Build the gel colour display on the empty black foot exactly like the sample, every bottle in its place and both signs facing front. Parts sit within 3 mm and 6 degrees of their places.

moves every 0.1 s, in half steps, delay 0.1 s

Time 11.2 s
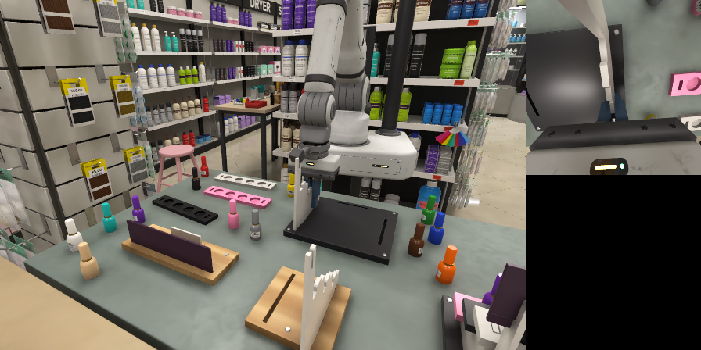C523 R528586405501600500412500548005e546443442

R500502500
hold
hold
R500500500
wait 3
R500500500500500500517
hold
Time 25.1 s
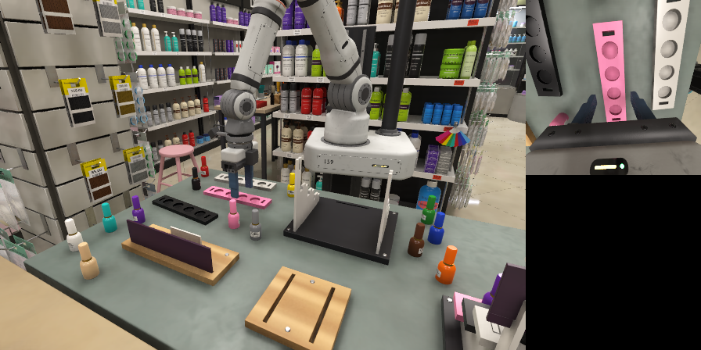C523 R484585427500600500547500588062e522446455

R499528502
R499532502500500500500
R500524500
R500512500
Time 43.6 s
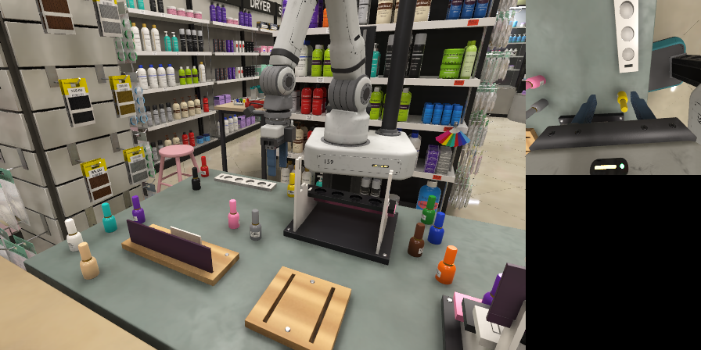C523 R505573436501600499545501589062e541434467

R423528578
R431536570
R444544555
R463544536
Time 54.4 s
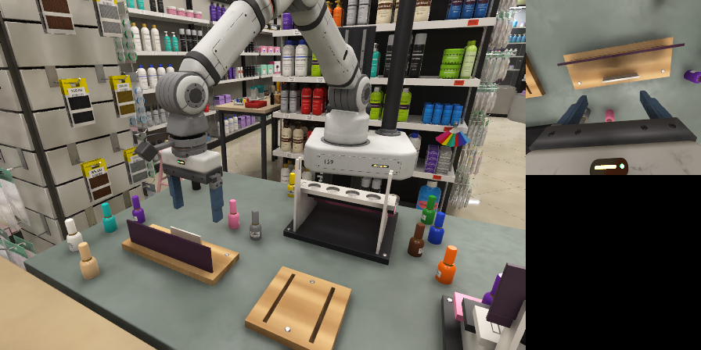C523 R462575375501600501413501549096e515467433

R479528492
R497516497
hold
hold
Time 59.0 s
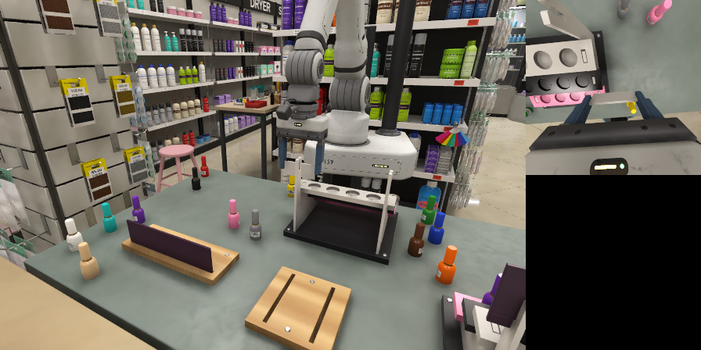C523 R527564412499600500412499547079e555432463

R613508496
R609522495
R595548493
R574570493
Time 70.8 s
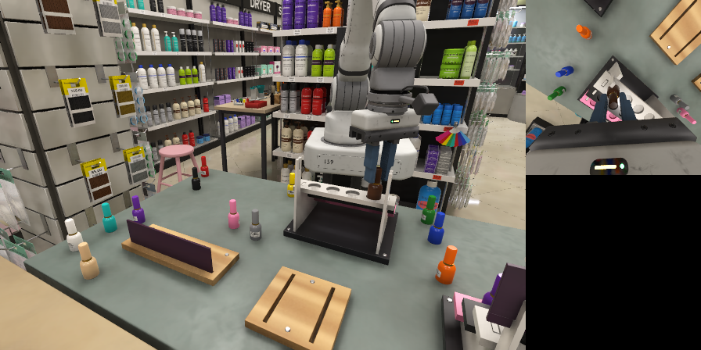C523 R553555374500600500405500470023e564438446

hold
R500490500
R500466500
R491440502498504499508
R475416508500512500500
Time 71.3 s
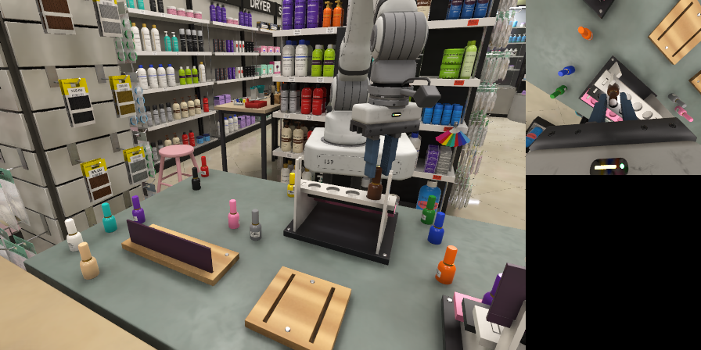C523 R552549374500600500404500471023e564436449

R450416515500522500500
R422440520500532500500
R400476527500540500500
R391506526502542501500
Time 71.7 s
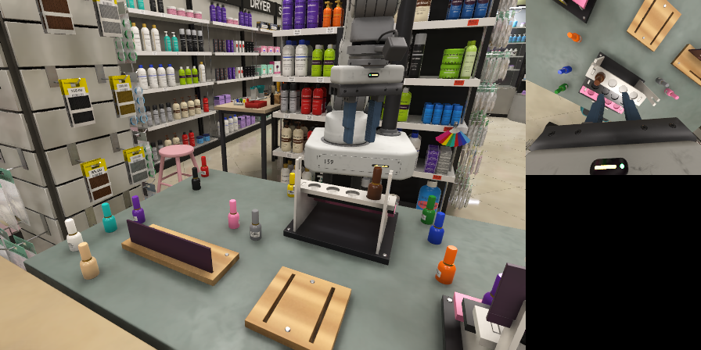C523 R538536378500600499400500492031e560433457

R391524528502542501500
R393534527500542500500
R393538527500542500500
R393540527501540502500
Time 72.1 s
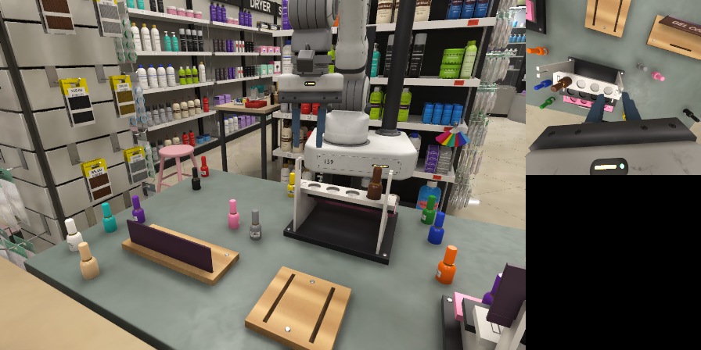C523 R515542384501600500403501523031e551435455

R395542527501540502500
R397548528499542502500
R402556525500542500500
R409568523500540500500
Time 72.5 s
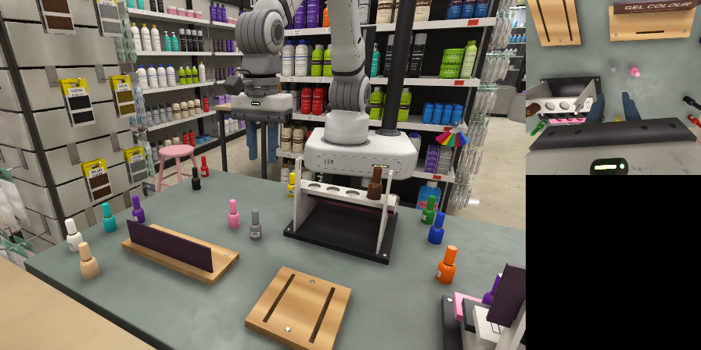C523 R493552390501600500414501550031e540440451

R424578519499534502500
R449582513499522502500
R471574507499512502500
R489552503
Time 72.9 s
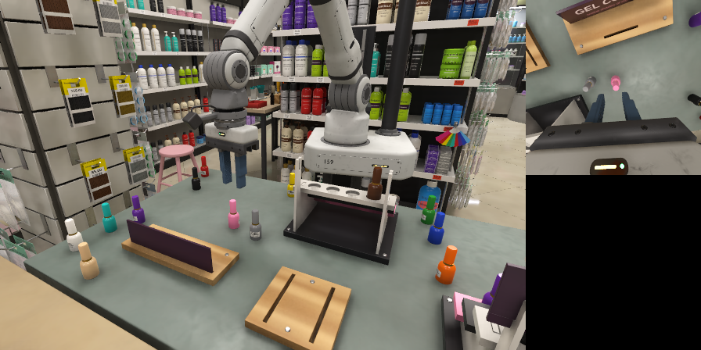C523 R482568393501600500424501565031e528448445

R498528501
R502510501
hold
hold
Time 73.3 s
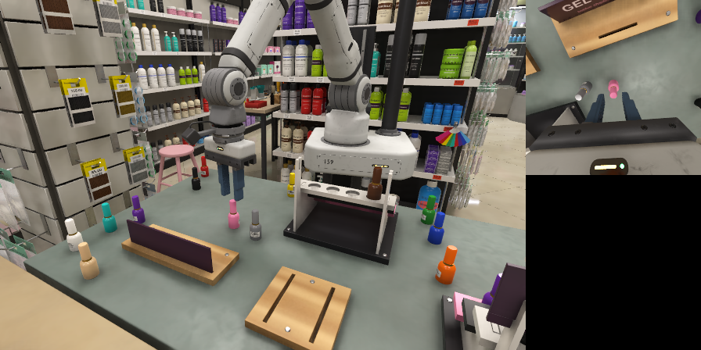C523 R481572393500600500424500565031e527450444

hold
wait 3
R500522500500500500492
R500542500
R500546500
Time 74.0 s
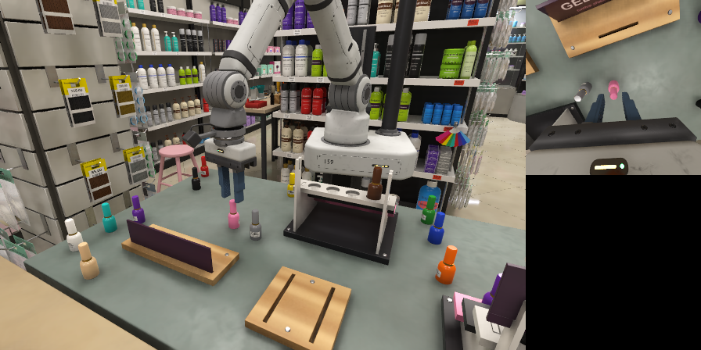C523 R481576393500600500424500565026e526452442

R500534500
R500518500
hold
hold
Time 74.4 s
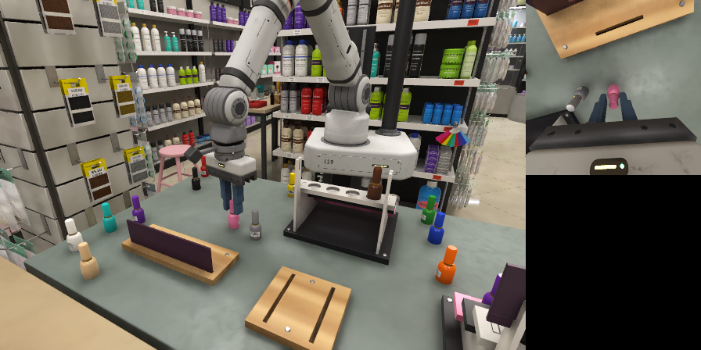C523 R481581393500600500424500565023e524454440

R500498500500500500476
hold
hold
hold
hold
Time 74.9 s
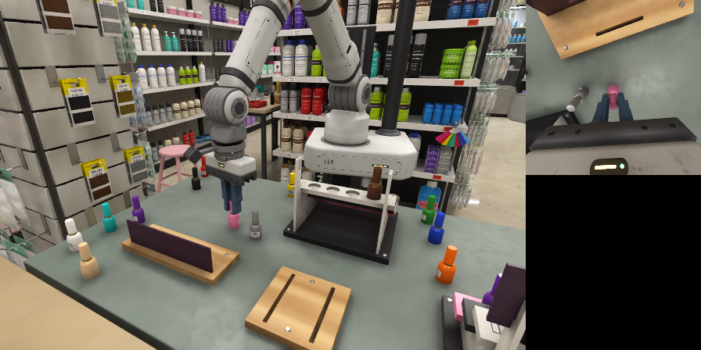C523 R481581392500600500424500565014e524454440

hold
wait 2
R502474501
R504448501500496500500
R512420503500488500500
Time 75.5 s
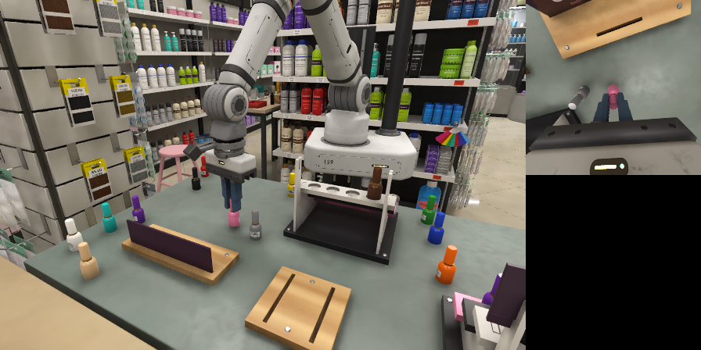C523 R482576393500600500424500564014e526451442

R524408504500478500500
R544406506500470500500
R566418508500466500500
R587440509502464499500
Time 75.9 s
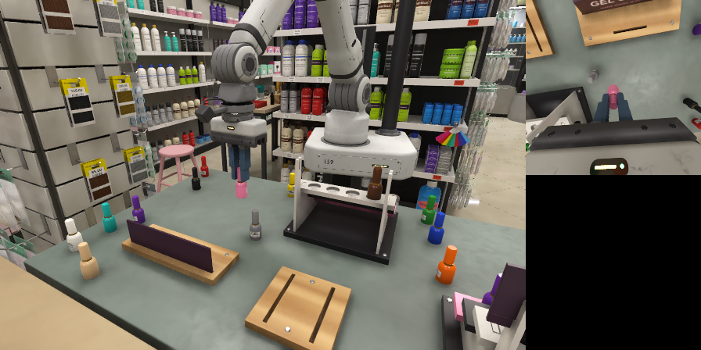C523 R490558394500600499412500548014e537441451

R597458510502464499500
R603470503501464498500
R605472495500464500500
R602474482500464500500
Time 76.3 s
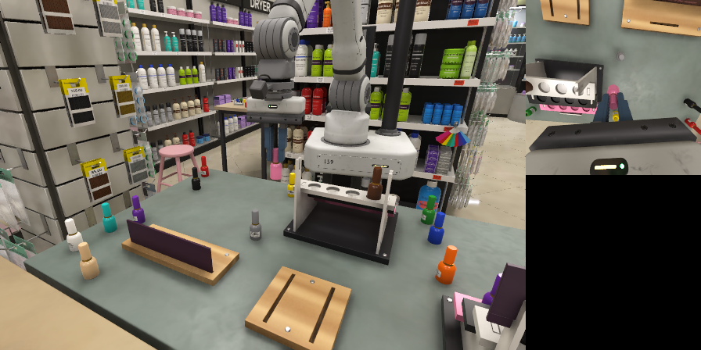C523 R511550394500600500403500524014e550435458

R602474470501464498500
R596476458501464498500
R592478450499464498500
R588492445499468498500
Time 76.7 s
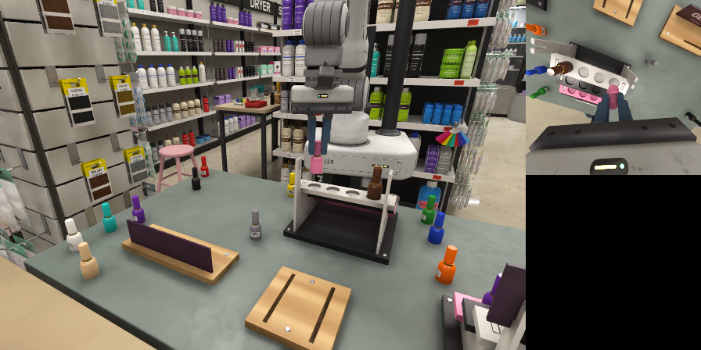C523 R532545386500600500400500498014e558433458

R581508447500474500500
R556528463500484500500
R528536481498492499500
R507532496
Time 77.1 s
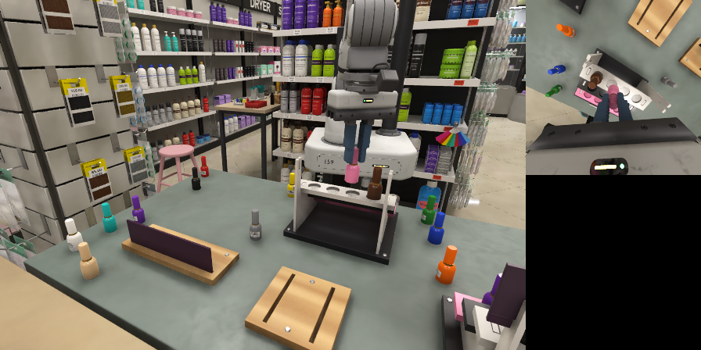C523 R544549378500600500401500485014e561435452

R502522499
hold
hold
hold
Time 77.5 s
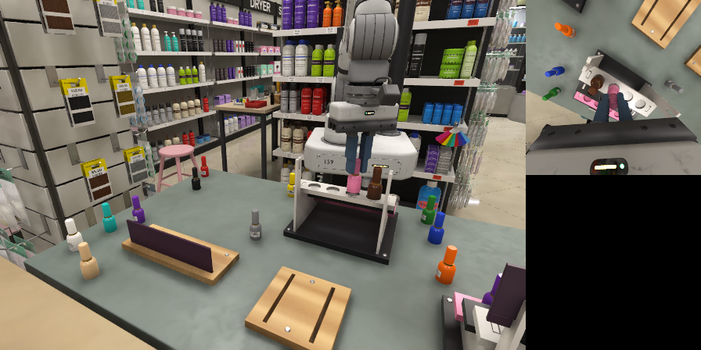C523 R544552378500600500401500484014e561436450

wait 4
R499502502
R499504502
R499506502
R500508500
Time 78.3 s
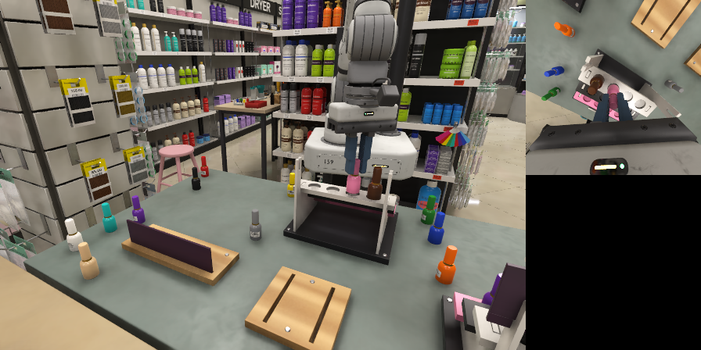C523 R544553378500600500401500484014e561436450

R500508500
R500508500
R499508502
R499508502
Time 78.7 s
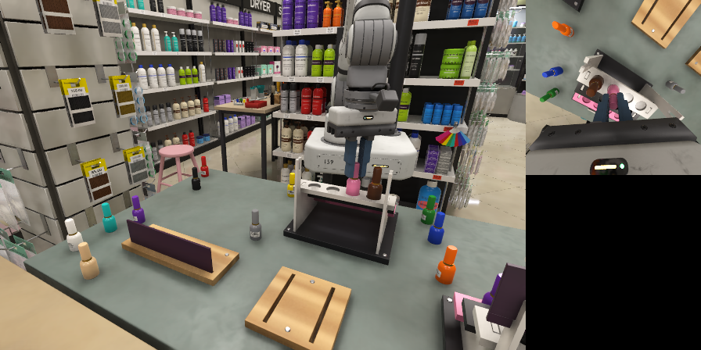C523 R544555378500600500401500484014e560437449

hold
R500502500
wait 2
R500502500500500500510
hold
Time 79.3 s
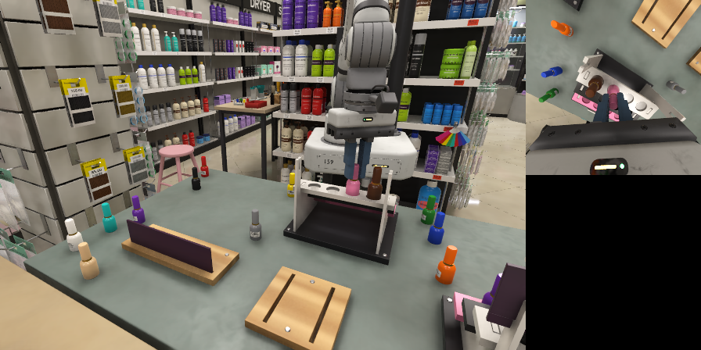C523 R544555378500600500401500484014e560437449

hold
hold
R502488501
R502466501
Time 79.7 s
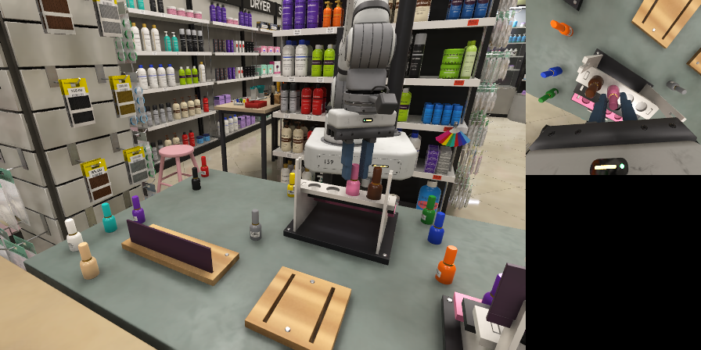C523 R544555378500600500401500485024e560437449

R508440502500494500508
R519418507500486500500
R542428513500476500500
R568460523500468500500
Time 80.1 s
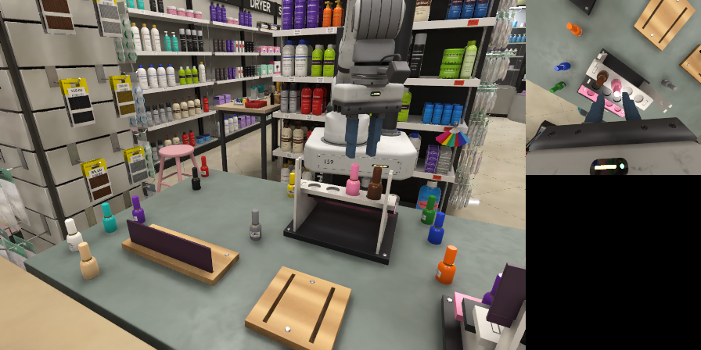C523 R548541380500600499403500475032e564433458

R588498528502464499500
R592526527502462499500
R590544529500462500500
R586554528500462500500
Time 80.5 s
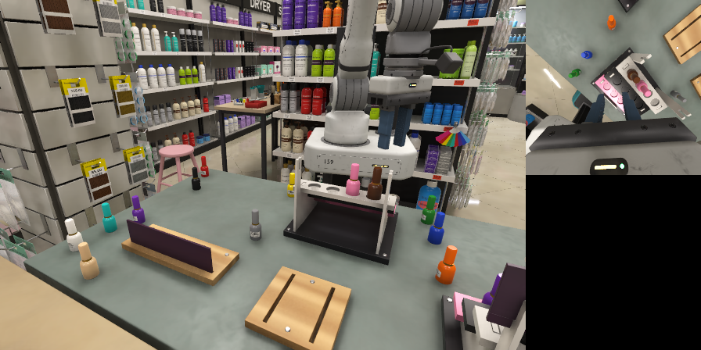C523 R567544385500600500413500450032e569431461

R584558527501462498500
R582560526501462498500
R580562526500462500500
R578564525500464500500
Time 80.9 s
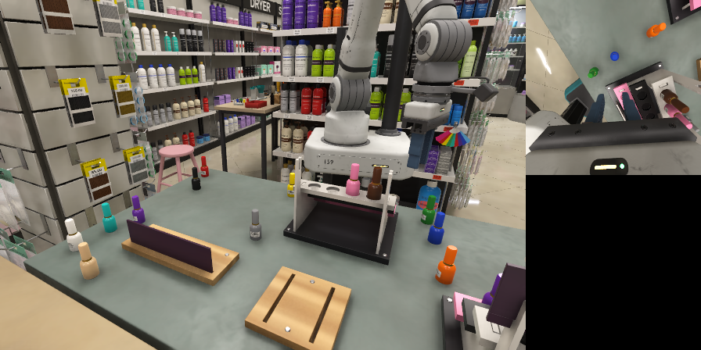C523 R584557391499600500430500429032e575433457

R565566520501472498500
R548562515501482498500
R526550509
R511534505
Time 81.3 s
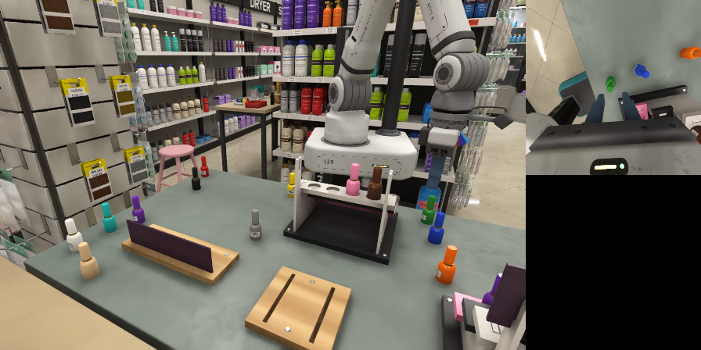C523 R595569394499600500441500419032e581437449

R502518501
R500508500500498500500
hold
hold
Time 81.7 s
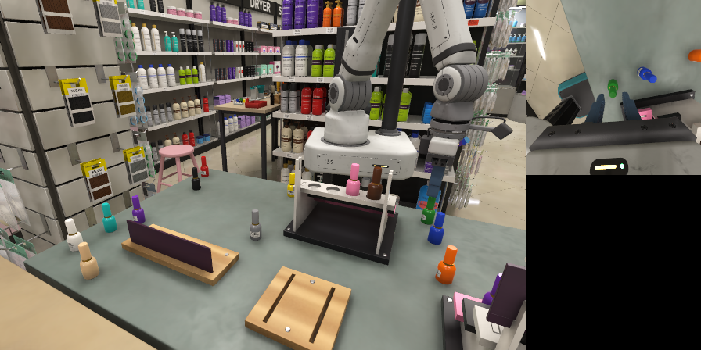C523 R595572394499600501442500419032e582438447

hold
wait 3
R501520498500500500492
R502540499
R502546499
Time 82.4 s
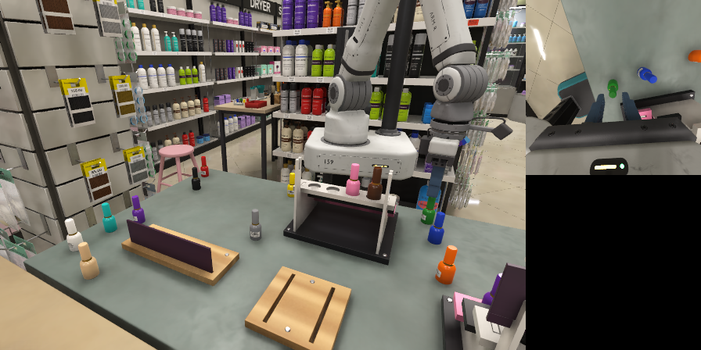C523 R595575394499600500442500419032e582439444

R500534500
R499518502
hold
hold
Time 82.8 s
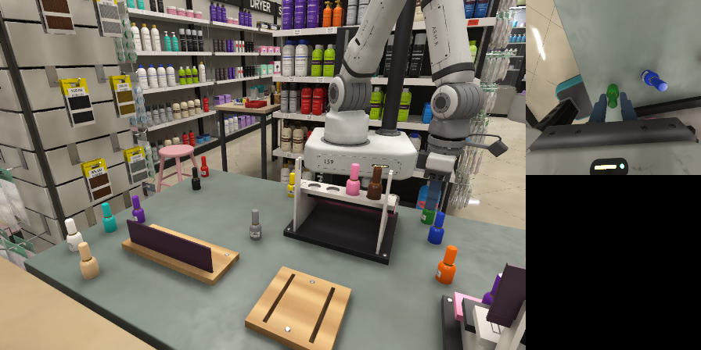C523 R595581394499600501442500419024e584442440

R500498500500500500476
hold
R500500500
hold
hold
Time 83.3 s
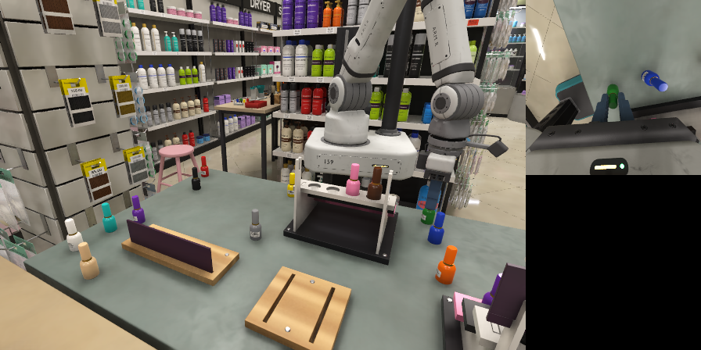C523 R595581394499600501442500419014e584442440

hold
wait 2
R496476501500504500500
R489450503500510500500
R467430506498530499500
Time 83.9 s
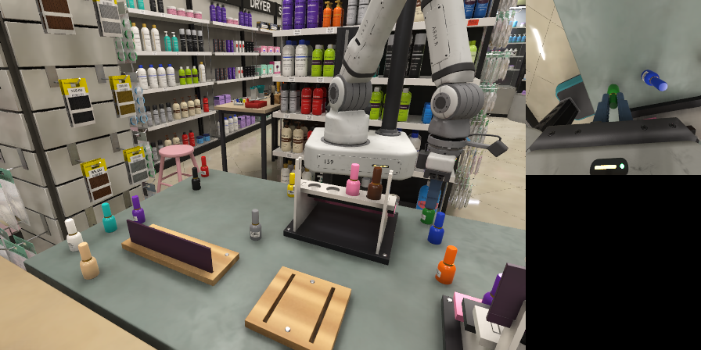C523 R595578394499600501440500420014e582439444

R445426510500552500500
R428434512500568500500
R420446513500574500500
R416454510500578500500
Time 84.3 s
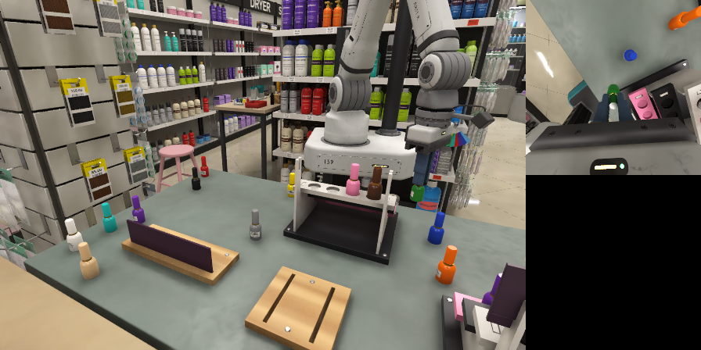C523 R583564396500600500414500448014e574433457

R414456505502578501500
R413458499502578501500
R416458490501578502500
R416456479499578502500
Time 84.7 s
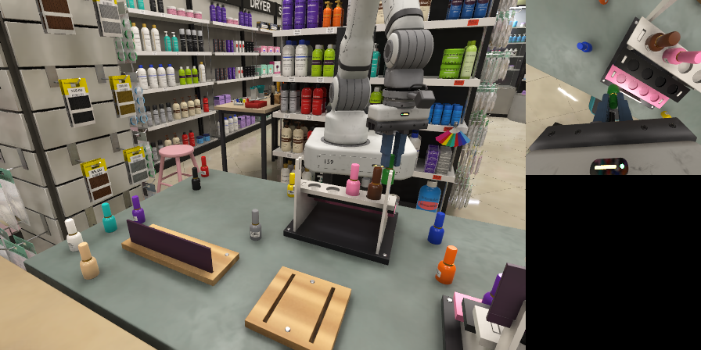C523 R565554397501600500400501502014e568430464

R419456472499578502500
R421460464499578502500
R423466456502576501500
R422484452500572500500
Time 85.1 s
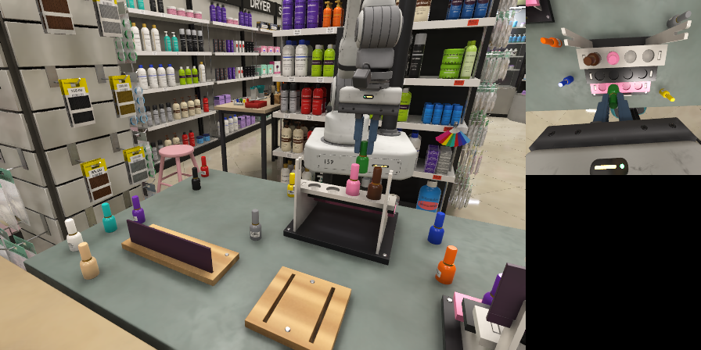C523 R548546391500600500417500556014e563431463

R425504455499564502500
R448528469499544502500
R477540485500522500500
R495536496
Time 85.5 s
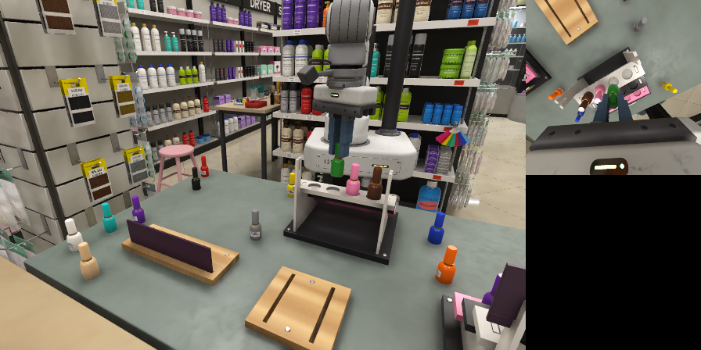C523 R535548383501600500445500583014e558435454

R500522500
R500510500
hold
hold
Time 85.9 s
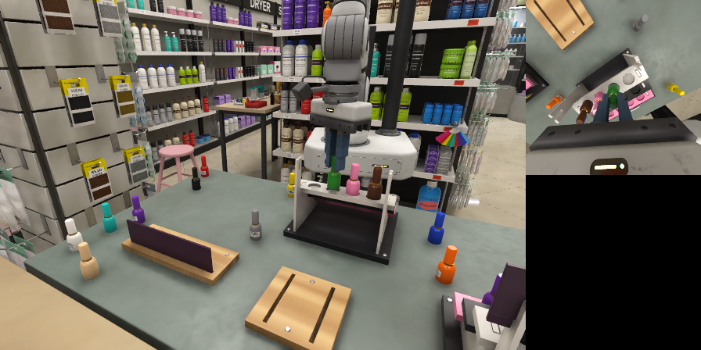C523 R535552383501600500446500584014e557435452

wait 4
R499500502
R499502502
R499504502
R499506502
R499508502
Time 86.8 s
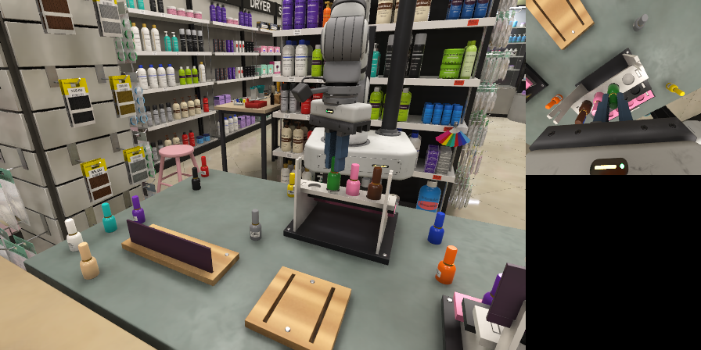C523 R535553383501600500446500584014e557435452

R500508500
R500508500
R500508500
hold
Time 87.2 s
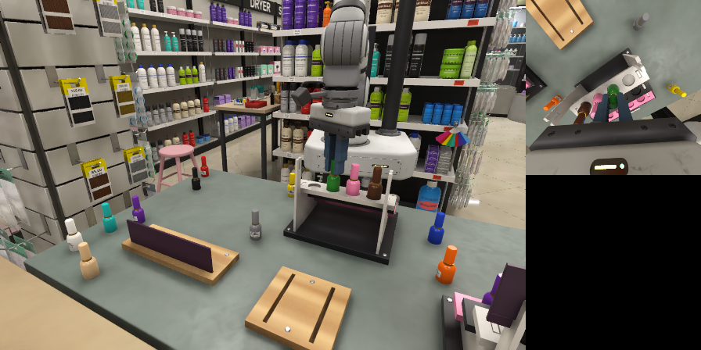C523 R535555383501600500446500584014e557436451

R500502500
hold
hold
R500500500
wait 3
R500500500500500500510
hold
hold
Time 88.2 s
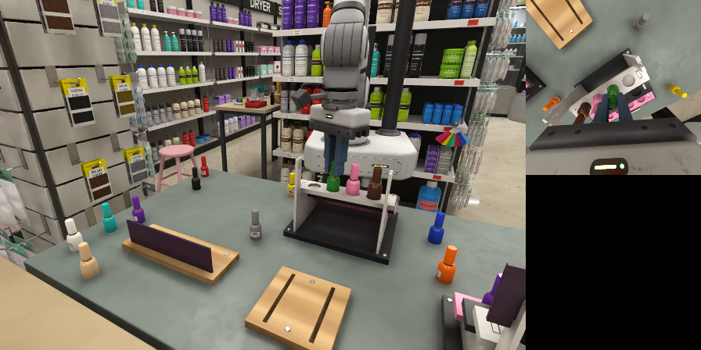C523 R535555383501600500446500584019e557436451

hold
R500490500
R500470500
R495444505499500502508
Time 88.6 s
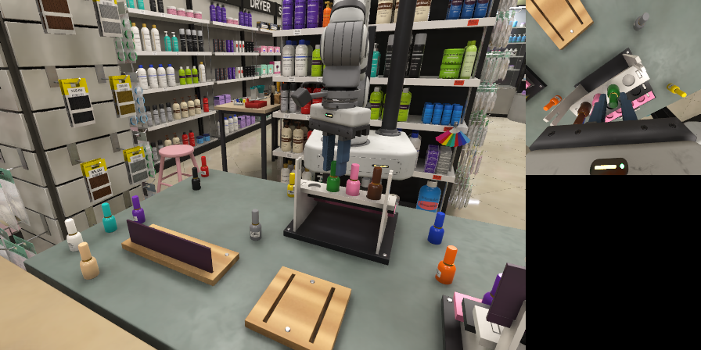C523 R535552383501600500446500584024e557435453

R484420512
R468416525500500500500
R443436541
R425468554
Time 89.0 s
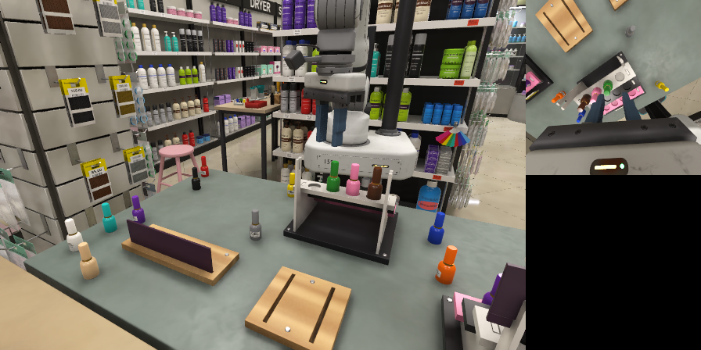C523 R528537388500600499445501584032e559431463

R415498562
R415518562
R415528562
R415534562502498501500
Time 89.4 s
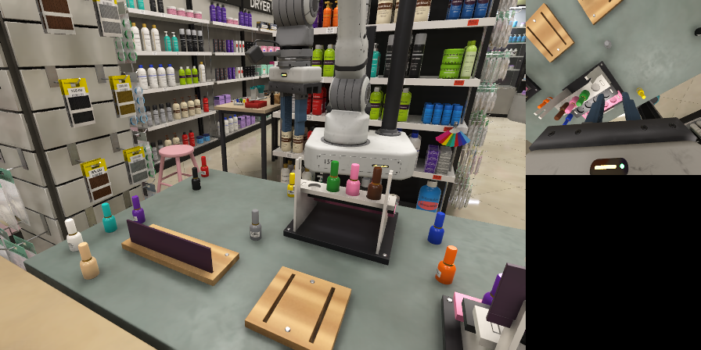C523 R510539401501600500446501584032e554431467

R415538560
R417540560
R417538560
R417538560
